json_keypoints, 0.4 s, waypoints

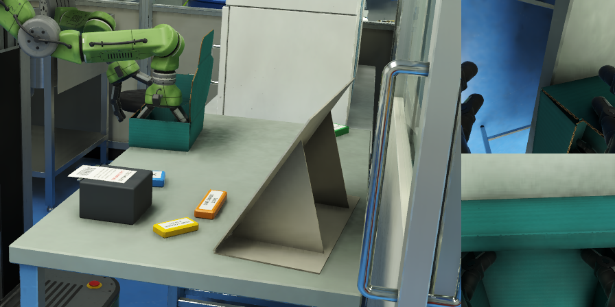R 410 -82 817, 0 1 -100, -100 -8 0, 91, tips 19 -53 147, 18 54 147, -18 53 147, -18 -54 147. L 278 137 844, 50 4 -86, 85 16 50, 117, tips 18 66 147, 18 -67 147, -18 -67 147, -18 67 147. Base. Camera 932 -1877 1342, -18 94 -29, 98 20 6
{"right": {"points": [409.8, -83.0, 937.1, 465.1, -77.8, 817.0, 354.1, -86.6, 817.2], "thumb": [18.8, -53.4, 146.6], "index": [18.4, 54.0, 146.5], "middle": [-18.4, 53.3, 146.7], "ring": [-18.4, -53.6, 146.5]}, "left": {"points": [218.2, 133.1, 947.8, 336.9, 148.1, 878.5, 220.0, 126.7, 809.7], "thumb": [18.2, 66.5, 146.6], "index": [18.4, -66.8, 146.9], "middle": [-18.4, -66.8, 147.1], "ring": [-18.4, 67.1, 147.0]}, "base": [0.0, 0.0, 0.000]}

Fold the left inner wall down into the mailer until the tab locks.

{"right": {"points": [404.9, -85.0, 921.3, 453.2, -80.7, 801.5, 357.4, -88.3, 801.2], "thumb": [18.8, -53.5, 146.5], "index": [18.4, 40.0, 148.4], "middle": [-18.4, 48.4, 147.2], "ring": [-18.4, -38.9, 147.6]}, "left": {"points": [272.2, 121.3, 989.7, 364.4, 139.7, 905.0, 299.9, 112.4, 866.6], "thumb": [18.2, 38.1, 147.8], "index": [18.4, -24.0, 146.0], "middle": [-18.4, -24.1, 146.2], "ring": [-18.4, 24.5, 146.0]}, "base": [-0.1, 0.0, 0.000]}
